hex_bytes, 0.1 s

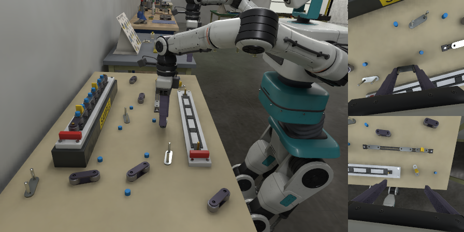R 90 292 1206, 0 100 0, 4 0 100, 128. L -14 422 789, -1 100 0, 9 0 100, 58. Base. Camera 479, 2 46 89, 100 -5 0

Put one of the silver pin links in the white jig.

8008008008008008000006CE88C7B780580C798A4E800800800
